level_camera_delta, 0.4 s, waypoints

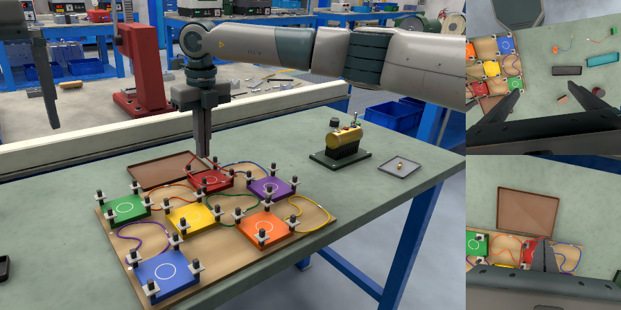R -66 356 708, 0 100 0, 81 0 58, 2. L -324 183 426, 0 100 0, -83 0 -56, 128. Camera 415, 1 46 89, 100 -2 0

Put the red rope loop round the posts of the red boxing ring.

R538497505499505500498 L500500500500500500500
